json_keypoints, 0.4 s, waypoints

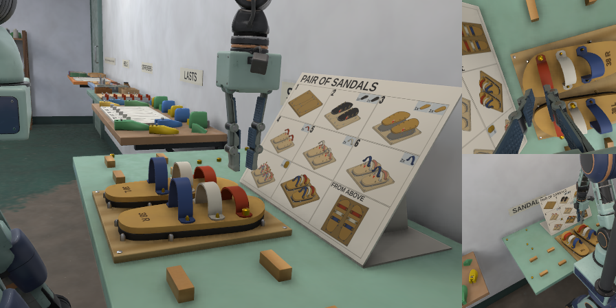R 440 -179 112, 0 0 -100, -100 1 0, 22. Base. Camera 122 -788 283, 42 88 -23, 91 -42 5
{"arm": {"points": [440.0, -178.8, 232.3, 461.2, -179.3, 112.3, 419.3, -178.9, 112.2]}, "base": [0.0, 0.0, 0.000]}

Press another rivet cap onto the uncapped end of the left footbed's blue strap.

{"arm": {"points": [486.5, -39.2, 209.3, 509.2, -39.7, 89.4, 464.5, -39.3, 89.3]}, "base": [0.1, 0.0, 0.000]}
